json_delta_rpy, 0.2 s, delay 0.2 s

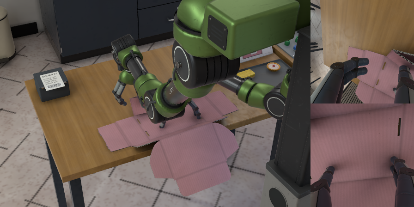R 534 -7 816, 0 -1 -100, -11 -99 1, 126, tips 0 -75 145, 12 73 147, -12 74 147. L 651 177 890, -1 41 -91, 2 -91 -41, 70, tips 0 93 136, 12 6 136, -12 5 136. Base. Camera -666 764 2009, 69 -38 -62, -49 -87 -1

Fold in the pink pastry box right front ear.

{"right": {"grip": 0.92, "index": {"index_x": 0.0, "index_y": 1.0, "index_z": 0.0}}, "left": {"position": {"x": -48.7, "y": 21.2, "z": 2.6}, "rotation": {"roll": 0.1, "pitch": -5.5, "yaw": -2.4}, "grip": 0.63, "thumb": {"thumb_x": 0.0, "thumb_y": 9.6, "thumb_z": -8.6}}}
